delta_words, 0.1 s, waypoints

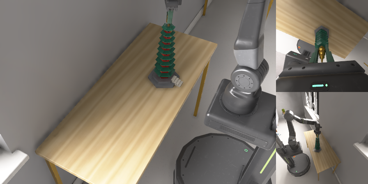R 142 773 1149, 0 100 0, -4 0 100, 23. Base. Camera 1852, 0 74 67, 100 0 0

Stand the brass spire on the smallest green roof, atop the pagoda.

R down 18 tipaway 0 close 8 B500500500
